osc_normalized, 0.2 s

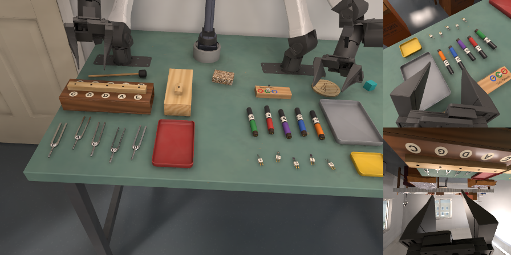R 299 -318 129, 78 13 -61, -28 95 -16, 61. L 300 325 104, 69 -33 -64, -59 -77 -24, 72. Camera 939 -47 542, -71 0 -70, -3 100 4

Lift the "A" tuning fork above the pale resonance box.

[0.179, -0.031, 0.031, 0.057, 0.168, -0.083, -0.33, -0.002, 0.010, 0.005, 0.359, -0.168, -0.325, -0.87]
